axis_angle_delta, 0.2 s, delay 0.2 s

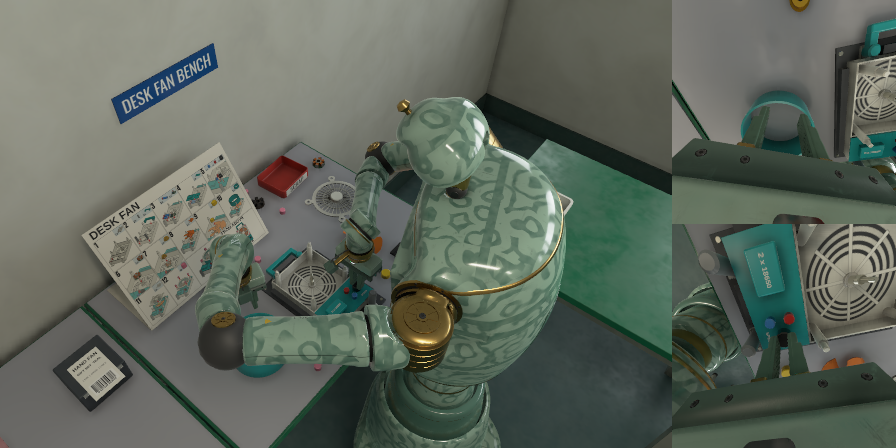R 260 -60 72, 1 0 -100, 94 -34 1, 13. L 482 125 110, 0 1 -100, -70 -72 0, 40. Base. Camera 35 716 1231, 22 -61 -76, -94 -34 0

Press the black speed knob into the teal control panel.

right position: 0.2 -0.3 1.6; rotation: -0.77 0.62 -0.16 0.6
left position: 0.1 0.0 -0.1; rotation: 0.16 0.99 0.04 0.1
base: 0.0 0.0 0.0
